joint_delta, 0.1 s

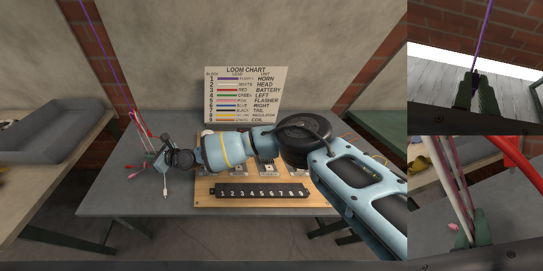R joints 110 -2 -120 80 145 17 132, 519 227 99, 34 88 -34, 93 -36 1, 3. L joints 155 33 -59 87 28 -66 49, 485 221 909, 87 1 50, -1 100 0, 11. Torso joints 430. Base. Head 0 45. Camera 183 0 543, 71 0 -70, 0 -100 0

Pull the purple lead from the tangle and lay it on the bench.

R494500500498495498500503 L499498500497492506503489 B500500500
